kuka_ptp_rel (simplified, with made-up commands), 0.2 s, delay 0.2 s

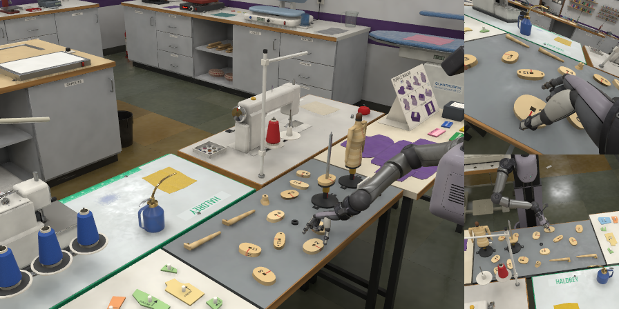R joints 63 27 81 106 14 55 -61, 456 116 808, 4 52 -85, 100 -6 0, 52, tips 12 -5 104, 12 83 106, 5 36 62, -8 34 55. Torso joints 780. Base. Camera -262 1360 1795, 60 -68 -43, -75 -66 0

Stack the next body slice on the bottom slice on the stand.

PTP_REL {A1 -0.01, A2 0.06, A3 -0.05, A4 -0.09, A5 -0.05, A6 -0.13, A7 0.02}
GRIP(51.8)
